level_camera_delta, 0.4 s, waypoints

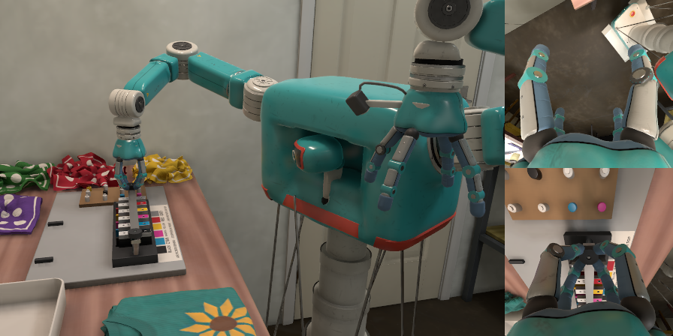R -307 400 1097, -1 100 0, 87 1 -49, 21, tips 0 -18 123, 18 0 122, 0 16 122, -16 0 123. L 216 188 524, 0 100 -1, -64 1 77, 126, tips 0 73 123, 73 0 123, 0 -73 123, -73 0 123. Base. Camera 488, 1 30 95, 100 -3 0

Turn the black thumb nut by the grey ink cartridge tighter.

R500500501500544500485t500516491i478501487m500479488r524501486 L500500500
